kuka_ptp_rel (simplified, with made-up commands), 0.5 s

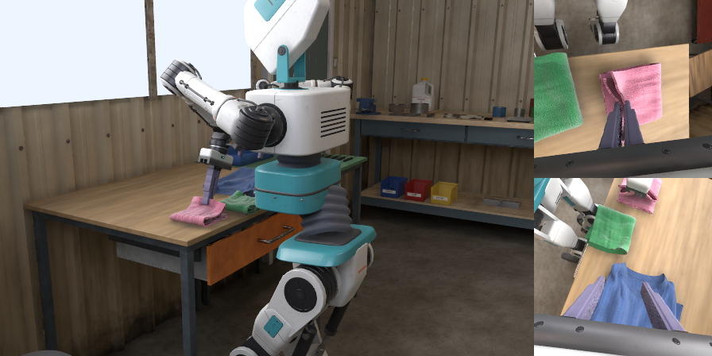R joints 127 73 -121 111 -62 79 -66, 398 -284 961, 0 34 -94, 98 17 6, 70. L joints 115 -7 -122 95 -67 76 87, 370 21 852, 3 34 -94, 1 94 34, 5. Torso joints 314. Base. Camera -670 1351 1303, 51 -83 -22, -85 -52 0

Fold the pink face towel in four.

L: PTP_REL {A1 -1.45, A2 -1.12, A3 -0.86, A4 -0.79, A5 -0.82, A6 -0.94, A7 0.67}
L: GRIP(19.9)
